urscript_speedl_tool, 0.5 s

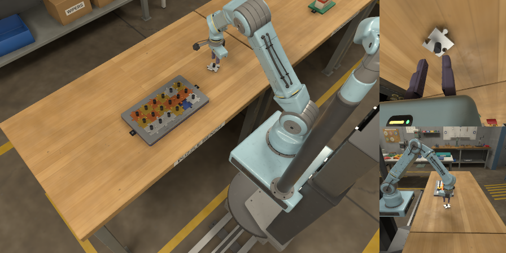R 126 993 1044, 1 100 -1, -47 1 88, 26. Base. Camera 1060, 1 84 55, 100 -1 0

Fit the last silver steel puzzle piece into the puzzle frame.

speedl(in_tool([0.006, -0.003, 0.064, 0.00, 0.00, 0.00]), a=5)
rq_move(162)
set_base([0.000, 0.000, 0.000])
